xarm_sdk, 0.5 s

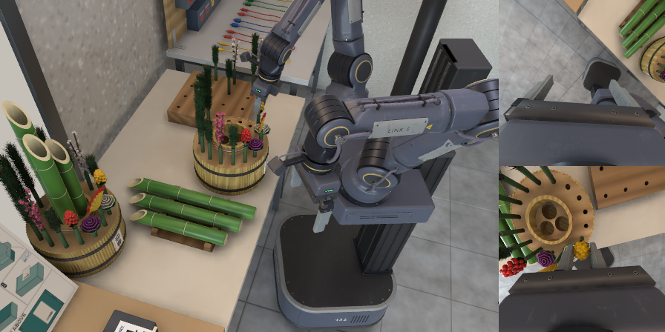R 348 -125 246, 15 -9 -98, -50 -87 0, 30. L 296 404 433, 3 1 -100, 26 -97 0, 110. Base. Camera 465 936 1142, -6 -67 -74, -100 5 3
right.set_servo_cartesian([348.3, -125.4, 245.7, 179.9, -10.1, -30.0])
right.set_gripper_position(235)
left.set_servo_cartesian([295.6, 403.7, 432.5, -180.0, -1.9, 14.9])
left.set_gripper_position(850)
base.move(0.0, 0.0, 0.0)

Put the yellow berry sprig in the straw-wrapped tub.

right.set_servo_cartesian([348.6, -125.4, 244.2, 180.0, -10.1, -30.0])
right.set_gripper_position(351)
left.set_servo_cartesian([295.4, 403.6, 432.6, -180.0, -1.9, 14.9])
base.move(0.1, 0.0, 0.0)
